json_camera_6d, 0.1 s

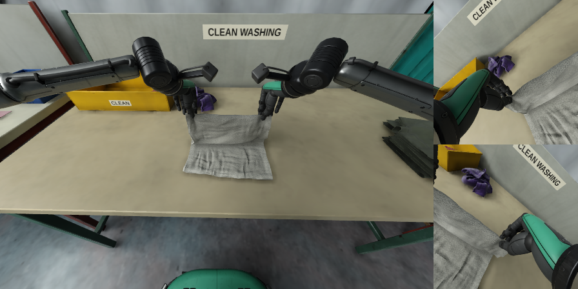R 150 -98 467, -6 62 78, -8 -78 62, 0, tips 16 37 125, 21 53 126, 4 52 126, -12 47 122, -28 49 109. L -80 -107 478, 7 62 78, -9 78 -62, 0, tips 15 -37 125, 22 -52 126, 4 -51 126, -12 -47 122, -27 -49 109. Base. Head 0 34. Camera 1230, 0 -69 -72
{"right": {"position": [0.150, -0.098, 0.467], "rotation": [-0.995, 0.023, -0.099, -0.080, -0.780, 0.620], "gripper": 0.000, "thumb": [0.016, 0.037, 0.125], "index": [0.021, 0.053, 0.126], "middle": [0.004, 0.052, 0.126], "ring": [-0.012, 0.047, 0.122], "little": [-0.028, 0.049, 0.109]}, "left": {"position": [-0.080, -0.107, 0.478], "rotation": [0.994, 0.026, -0.107, -0.087, 0.782, -0.617], "gripper": 0.000, "thumb": [0.015, -0.037, 0.125], "index": [0.022, -0.052, 0.126], "middle": [0.004, -0.051, 0.126], "ring": [-0.012, -0.047, 0.122], "little": [-0.027, -0.049, 0.109]}, "base": [0.000, 0.000, 0.000], "head": [0.001, 0.601]}

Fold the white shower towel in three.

{"right": {"position": [0.145, -0.109, 0.478], "rotation": [-0.995, 0.024, -0.101, -0.081, -0.781, 0.619], "gripper": 0.000, "thumb": [0.017, 0.059, 0.116], "index": [0.020, 0.038, 0.120], "middle": [0.005, 0.045, 0.122], "ring": [-0.012, 0.047, 0.122], "little": [-0.028, 0.049, 0.109]}, "left": {"position": [-0.084, -0.117, 0.487], "rotation": [0.994, 0.027, -0.107, -0.087, 0.784, -0.615], "gripper": 0.000, "thumb": [0.017, -0.061, 0.116], "index": [0.020, -0.037, 0.120], "middle": [0.005, -0.043, 0.122], "ring": [-0.012, -0.047, 0.122], "little": [-0.027, -0.049, 0.109]}, "base": [-0.012, -0.004, -0.002], "head": [0.002, 0.601]}
